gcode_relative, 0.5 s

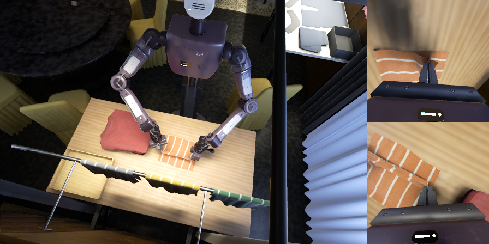R 477 -113 855, 21 21 -95, 49 -87 -8, 3. L 487 111 853, 22 -21 -95, 97 -1 22, 2. Base. Camera 942 78 2265, -45 -5 -89, -20 98 4

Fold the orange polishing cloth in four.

T1 G91 G1 X13.7 Y-0.6 Z-27.4 A-2.1 B3.9 C1.0 S5.7
T2 G91 G1 X14.3 Y-1.6 Z-26.1 A1.5 B4.4 C0.5 S0.3
